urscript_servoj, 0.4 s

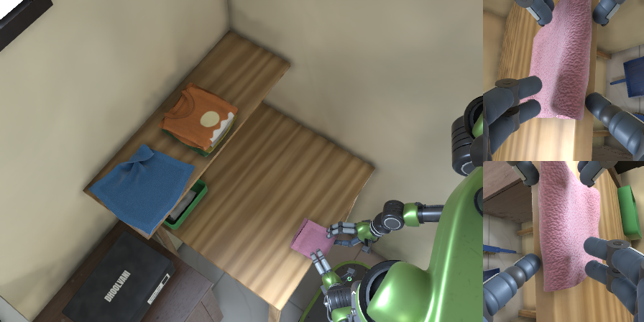R joints -26 -40 104 23 -42 -14, 276 -68 823, 73 54 -42, 50 0 87, 38, tips 0 -29 146, 12 26 147, -12 26 147. L joints -49 -37 103 8 -38 19, 277 25 825, 74 -53 -42, -50 0 -87, 38, tips 0 28 146, 12 -27 147, -12 -27 147. Torso joints 735. Base. Camera 183 499 2493, 28 -34 -90, -81 -58 -4
servoj([-0.4537, -0.7006, 1.8075, 0.4060, -0.7304, -0.2444]) # right
rq_move(178) # right
set_thumb([0.000, -0.029, 0.146]) # right
set_index([0.012, 0.026, 0.147]) # right
set_middle([-0.012, 0.026, 0.147]) # right
servoj([-0.8538, -0.6399, 1.7928, 0.1337, -0.6715, 0.3305]) # left
rq_move(178) # left
set_thumb([0.000, 0.028, 0.146]) # left
set_index([0.012, -0.027, 0.147]) # left
set_middle([-0.012, -0.027, 0.147]) # left
set_torso([0.735])
set_base([0.000, 0.000, 0.0000])

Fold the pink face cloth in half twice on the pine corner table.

servoj([-0.4521, -0.7030, 1.8205, 0.4024, -0.7402, -0.2404]) # right
rq_move(163) # right
set_thumb([0.000, -0.032, 0.145]) # right
set_index([0.012, 0.030, 0.146]) # right
set_middle([-0.012, 0.031, 0.147]) # right
servoj([-0.8327, -0.6432, 1.8160, 0.1456, -0.6936, 0.3049]) # left
rq_move(163) # left
set_thumb([0.000, 0.032, 0.146]) # left
set_index([0.012, -0.032, 0.147]) # left
set_middle([-0.012, -0.030, 0.147]) # left
set_base([0.000, 0.000, 0.0001])
